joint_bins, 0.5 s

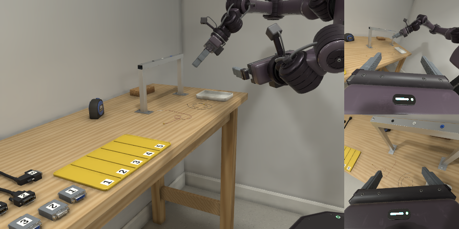R joints 38 86 -35 121 -59 -27 -44, 530 -374 170, 67 -8 -73, -29 -94 -17, 110. L joints 56 51 -54 86 -52 56 -124, 525 90 238, -10 -99 -7, -96 8 26, 110. Torso joints 680. Camera 968 864 384, -25 -92 -31, -96 27 -3

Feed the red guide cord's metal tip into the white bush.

168 60 66 88 129 50 129 255 128 128 128 129 128 128 128 255 128
